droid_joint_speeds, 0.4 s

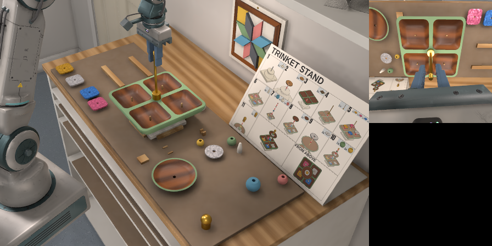R joints -9 20 -16 96 6 66 2, 553 -29 254, -1 0 -100, 18 98 0, 22. Torso joints 564. Base. Camera -283 -844 995, 58 49 -65, 64 -77 0

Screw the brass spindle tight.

[0.31, -0.01, 0.40, -0.01, -0.14, 0.00, -2.07, 0.80, 0.000, 0.000, 0.000, 0.000]
